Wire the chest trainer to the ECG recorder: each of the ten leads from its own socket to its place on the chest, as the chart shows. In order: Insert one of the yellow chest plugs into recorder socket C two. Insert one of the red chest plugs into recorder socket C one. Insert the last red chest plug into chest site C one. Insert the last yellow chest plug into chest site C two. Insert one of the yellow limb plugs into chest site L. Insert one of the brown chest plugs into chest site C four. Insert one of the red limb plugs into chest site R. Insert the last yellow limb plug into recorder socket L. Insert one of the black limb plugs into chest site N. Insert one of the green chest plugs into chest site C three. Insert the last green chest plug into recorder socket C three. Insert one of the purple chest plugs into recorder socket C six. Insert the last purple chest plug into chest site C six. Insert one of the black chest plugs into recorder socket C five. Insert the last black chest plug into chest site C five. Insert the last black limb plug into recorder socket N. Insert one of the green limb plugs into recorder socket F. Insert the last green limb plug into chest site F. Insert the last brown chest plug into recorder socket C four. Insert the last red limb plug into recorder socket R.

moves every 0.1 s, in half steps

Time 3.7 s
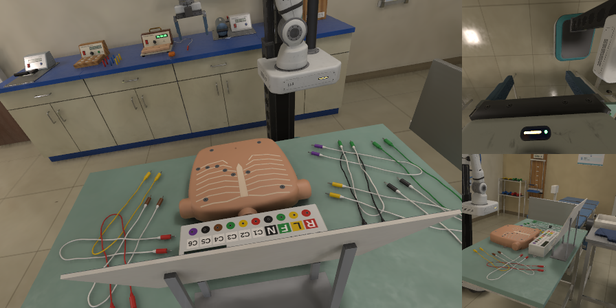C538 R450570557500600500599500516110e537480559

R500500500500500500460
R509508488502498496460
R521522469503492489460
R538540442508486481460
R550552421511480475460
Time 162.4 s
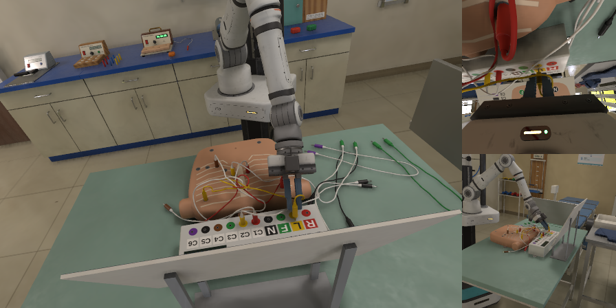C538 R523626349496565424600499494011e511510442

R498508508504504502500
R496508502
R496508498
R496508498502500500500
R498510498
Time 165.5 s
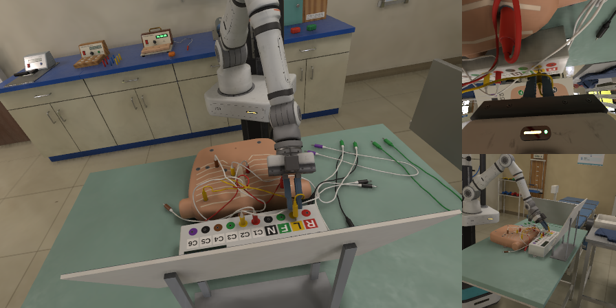C538 R523626350497565424600499495011e510510442

R498508502502504502500
R498508502504496502500
R498510502504494500500
hold
R500508502502498502500
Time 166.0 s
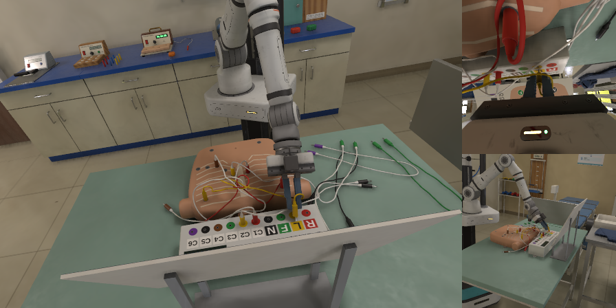C538 R523626350498565424600500497011e510510442

R500508502504498502500
R500508502504498500500
R502508502
R504510500
R504508500504506500500
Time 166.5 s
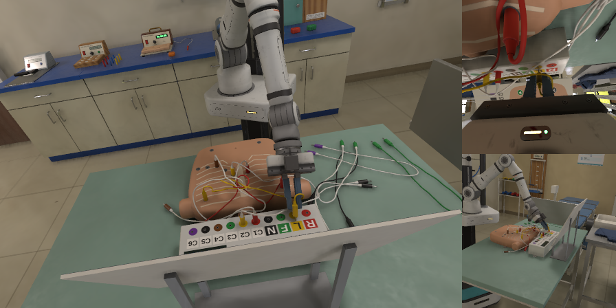C538 R523626350498565424600500498011e510510442

hold
R504508498
R504508496
R502508496
R502508496502496500500
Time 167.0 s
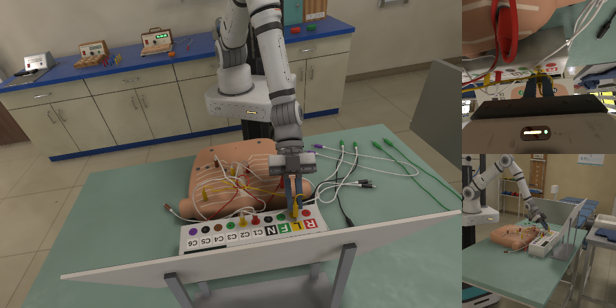C538 R523626350496566425600500495011e511510442

R500508496502492500500
hold
R496508498502502498500
R496508500502508500500
hold
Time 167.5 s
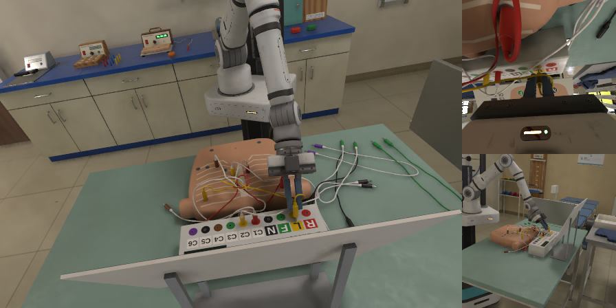C538 R523626349497566425600500496011e510510442

R496508502502502500500
R496508502502500500500
hold
hold
R498498500502500500500
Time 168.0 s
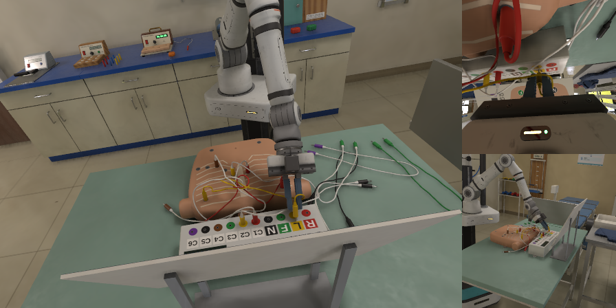C538 R523626350497566424600500496011e511510442

R498494500
R496492502508500502500
R498490502514500502500
R498490502518500500500
R498492504520500499500
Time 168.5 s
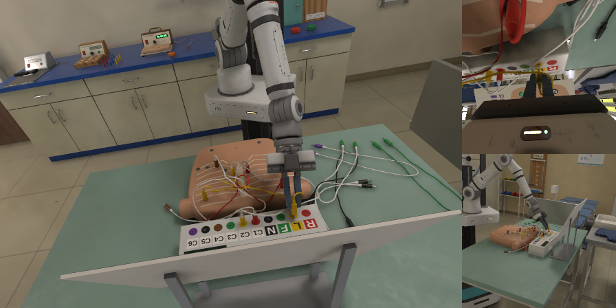C538 R522625350497573432600500496011e509508444

R500494504520500499500
R500496502520500499500
R500496500516500500500
R500496500514500500500
R500498502514500500500
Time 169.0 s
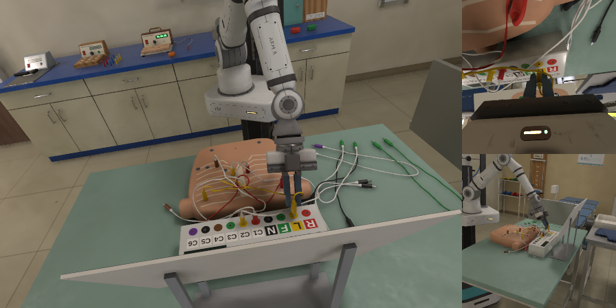C538 R522624350497583444600501496011e508507444

R500498502516500500500
R500500502520500499500
R502502504522500499500
R502504504524498497500
R500504504522498497500
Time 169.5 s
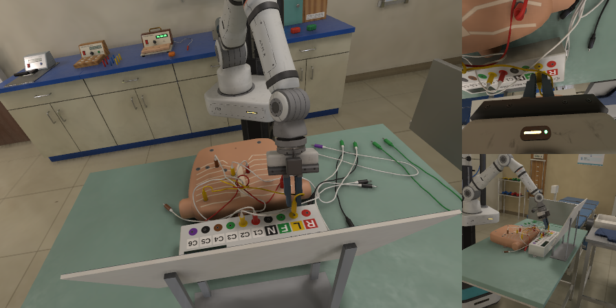C538 R523624351498591460600500497011e507508443

R500502502516500500500
hold
R502498502
hold
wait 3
R502500502
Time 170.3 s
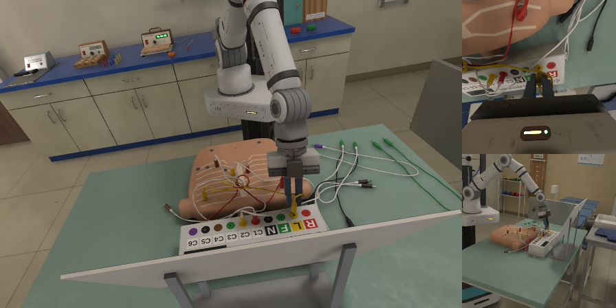C538 R523624351498593464600501496011e507509442

R502502502
R502504502
R500506502
R500506500
R500504500
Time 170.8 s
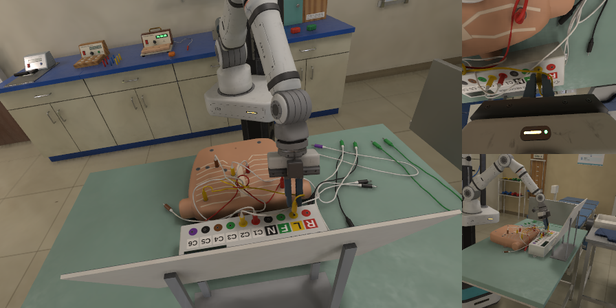C538 R523625352498593464600501496011e507510441

R500504500
hold
R500504500
hold
hold
